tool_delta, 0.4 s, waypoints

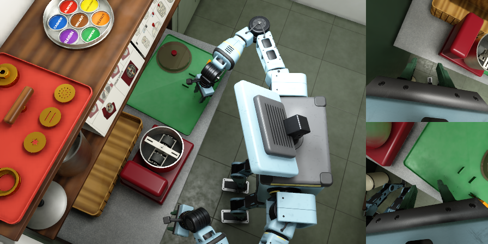R 123 1596 791, -20 98 -8, -38 0 93, 52. L -2 1477 170, -43 90 8, 20 1 98, 50. Base. Camera 1797, 3 93 38, 100 -3 0

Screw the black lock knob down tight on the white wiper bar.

R380591495508490457500 L500500500 B500500500
